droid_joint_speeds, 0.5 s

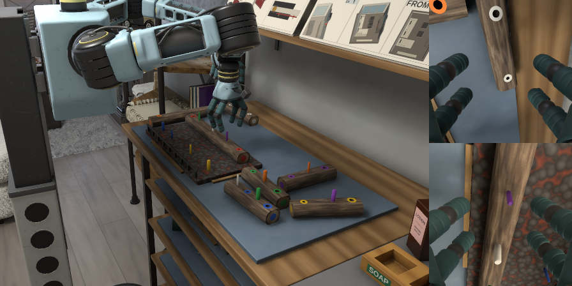R joints 105 21 -115 99 -78 69 57, 445 -45 113, -1 1 -100, -97 -25 0, 52, tips 19 -34 131, 19 34 131, -19 34 131, -19 -34 131. L joints 104 44 -110 93 -96 69 48, 580 217 158, 31 3 -95, 95 -5 31, 56, tips 19 37 131, 19 -36 131, -19 -36 131, -19 36 131. Torso joints 747. Base. Camera -53 -1084 572, 37 83 -41, 92 -40 1

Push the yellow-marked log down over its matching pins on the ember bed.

[0.08, 0.63, -0.12, 0.11, -0.06, 0.07, -1.08, 0.52, 0.000, 0.000, 0.000, 0.000, 0.000, 0.000, 0.000, 0.000, 0.000, 0.000, 0.000, 0.000, -0.15, -0.13, -0.03, -0.15, -0.25, -0.21, 0.39, 0.50, 0.000, 0.000, 0.000, 0.000, 0.000, 0.000, 0.000, 0.000, 0.000, 0.000, 0.000, 0.000, -0.001, 0.000, 0.000, 0.000]
